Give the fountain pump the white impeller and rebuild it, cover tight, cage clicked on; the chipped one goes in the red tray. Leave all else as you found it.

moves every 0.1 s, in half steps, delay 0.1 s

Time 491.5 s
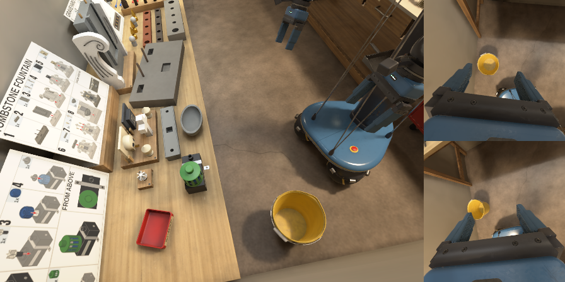C558 R556644451466588466481529594094e651601496 L582622338460591489492508599094e669598383

hold
R506492495501500502500 L502496509500504500500
R515482487504498502500 L502490526501508502500
R528466474508496504500 L503480548504516505500
R541448465510496507500 L504470569506524505500
R552438456512494509500 L506464585506528505500
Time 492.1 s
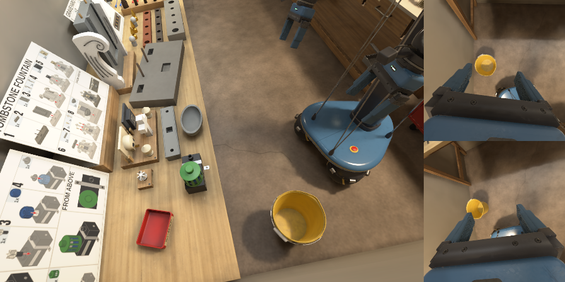C558 R562637446464588470478523595094e654601498 L583618348457590497504505600094e671598385

R556432451513492511500 L506462595508532507500
R556430449516492511500 L506462595508532507500
R556430449514494509500 L504462589506530505500
R554432448513494508500 L503470572506526505500
R550436450513494508500 L504480552505520504500
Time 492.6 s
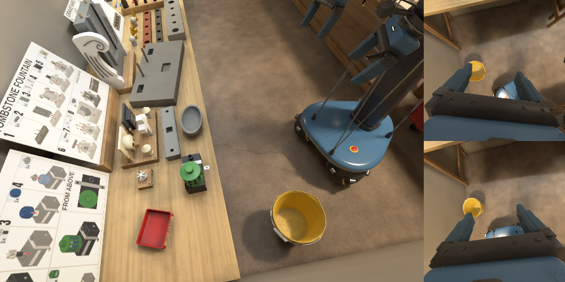C558 R578618432456588480471507595094e651601498 L584608372453587514531501595094e674599389

R542448459510494507500 L501488529504510502500
R529462471508496504500 L501496512503504500500
R515478484504498502500
R506492495501498502500
R502498499
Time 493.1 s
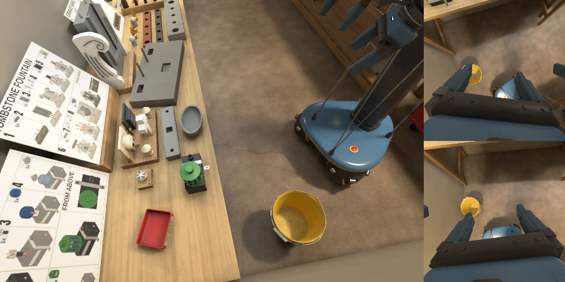C558 R585609426453587484468500595094e647601493 L584607376454587518535500594094e674599390

L498498501
R500500500
B501499500
B503498502
L500500500 B505497503
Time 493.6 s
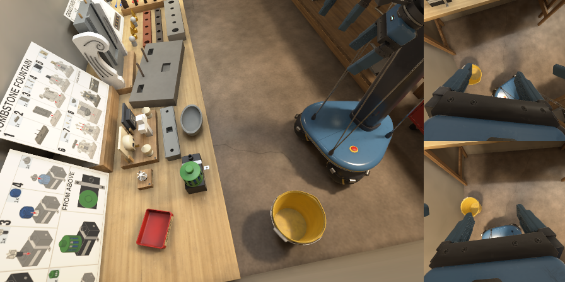C558 R585609425453587484467500594094e646601493 L584607376453587518535500594094e673599390

B507495505
B510492506
B513490508
B516489509
B518487511
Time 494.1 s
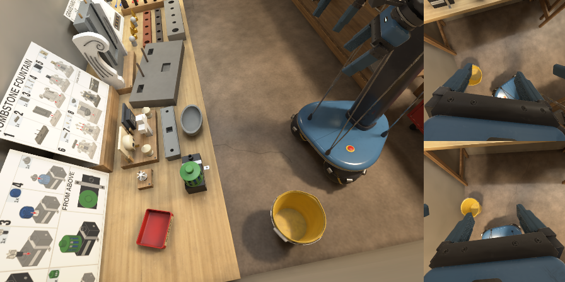C558 R578609425453587482465500594094e638601494 L579607375453587516533500595094e668599391

B520485512
B522484513
B525483515
B527481516
B528479517
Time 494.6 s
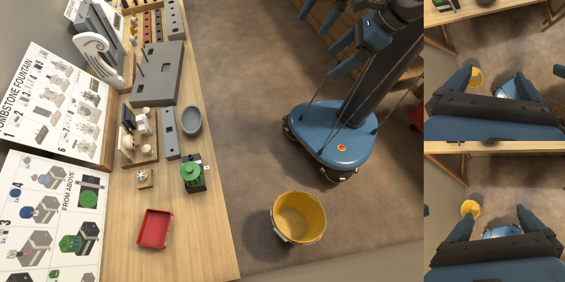C558 R562609422454587480459500591094e620601494 L566607372452587514527500596094e656599393

B530478519
B533477520
B534476520
B535475521
B536474522
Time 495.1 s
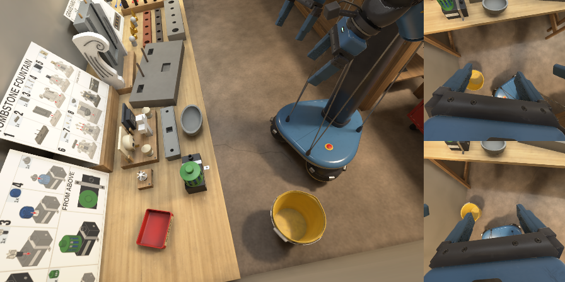C558 R545609417456587476453500588094e596601494 L552607368451587510520500598094e638599396

B538473523
B539473523
B540472524
B540471524
B541471525
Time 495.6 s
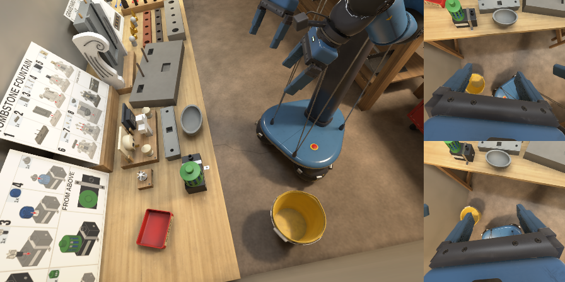C558 R523609410458587473445500584094e566601490 L534607361451587506511500599094e618599397

B542471525
B542471525
B542470525
B541471525
B541471525
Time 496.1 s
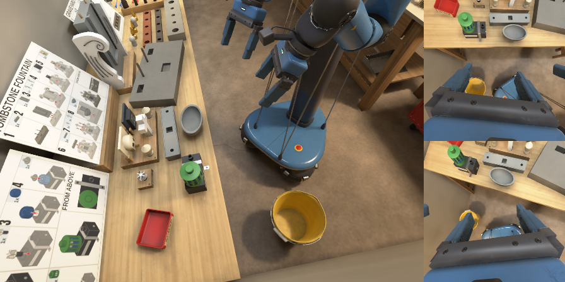C558 R500609399461587469437500578094e535601484 L516607352450587501501500600094e596599395

B541471524
B540471524
B539472524
B539473523
B538473523
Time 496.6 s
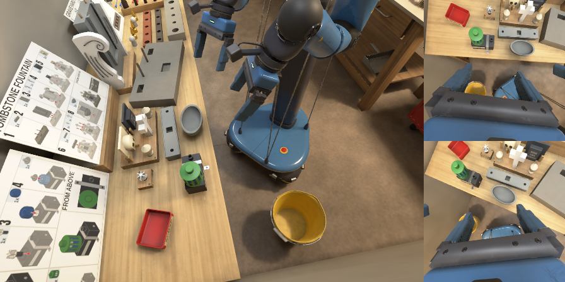C558 R477609386464587465430500571094e506601475 L498607341450587496491500600094e575599392

B536474522
B535475521
B534477520
B532478519
B530478518
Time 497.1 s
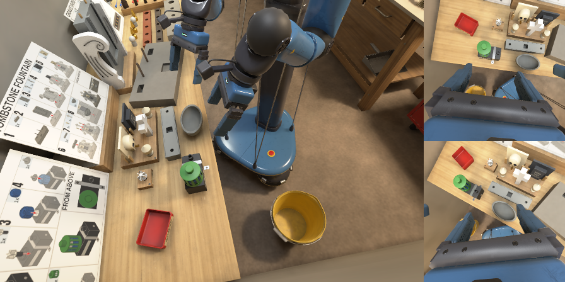C558 R462609375467587462425500566094e482601465 L486607332451587492484500599094e557599388

B528479517
B526481516
B524483514
B521485513
B519486512
